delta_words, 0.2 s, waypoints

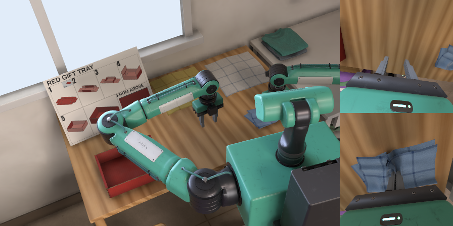R 333 1266 1174, 0 100 0, 92 0 39, 2. L 46 1166 1049, 1 100 -1, 91 0 41, 45. Base. Camera 2040, -7 72 69, 100 9 0

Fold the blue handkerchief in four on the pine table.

R down 1 tipaway 0 open 15 L right 0 B500500500
